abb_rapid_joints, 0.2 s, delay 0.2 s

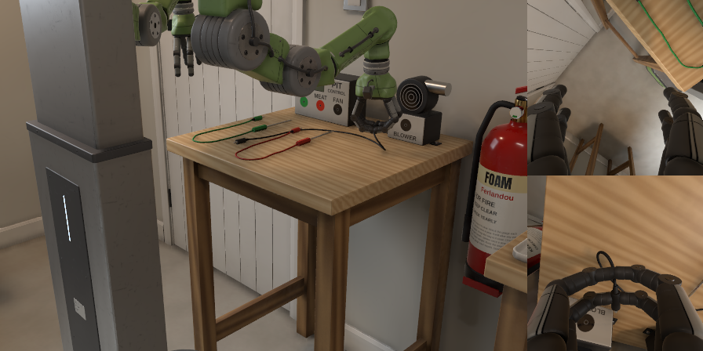R joints -5 -4 56 54 135 127 24, 546 -160 47, 8 1 -100, -42 91 -3, 0, tips 18 -6 129, 18 5 129, -18 11 128, -18 -10 128. L joints 34 -30 95 52 64 -150 73, 405 406 154, 5 0 -100, -71 -70 -4, 126, tips 18 74 147, 18 -74 147, -18 -74 147, -18 74 147. Torso joints 753. Base. Camera -568 -978 454, 63 69 -36, 74 -68 -1
T_ROB_R: MoveAbsJ [-4.5,-4.3,56.5,54.4,134.9,127.2,24.4], vmax, fine, tool0;
T_ROB_R: g_MoveTo 0.0;
T_ROB_R: Set_thumb [17.8,-6.0,129.0];
T_ROB_R: Set_index [18.4,4.5,129.3];
T_ROB_R: Set_middle [-18.4,10.7,128.1];
T_ROB_R: Set_ring [-18.4,-10.5,128.0];
T_ROB_L: MoveAbsJ [33.9,-30.0,94.7,51.5,63.9,-150.2,73.5], vmax, fine, tool0;
T_ROB_L: g_MoveTo 126.1;
T_ROB_L: Set_thumb [18.4,74.0,146.6];
T_ROB_L: Set_index [18.4,-74.1,146.5];
T_ROB_L: Set_middle [-18.4,-74.1,146.5];
T_ROB_L: Set_ring [-18.4,74.1,146.5];
Set_torso [752.6];
Set_base [0.0,0.0,0.0];

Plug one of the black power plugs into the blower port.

T_ROB_R: MoveAbsJ [-2.9,9.3,45.6,47.9,135.6,125.8,46.6], vmax, fine, tool0;
T_ROB_R: Set_thumb [18.4,16.1,109.4];
T_ROB_R: Set_index [18.4,-27.6,96.4];
T_ROB_R: Set_middle [-18.4,-22.2,100.1];
T_ROB_R: Set_ring [-18.4,22.0,100.4];
T_ROB_L: MoveAbsJ [34.0,-30.1,94.8,51.5,64.0,-150.2,73.5], vmax, fine, tool0;
Set_base [-0.1,-0.1,0.0];
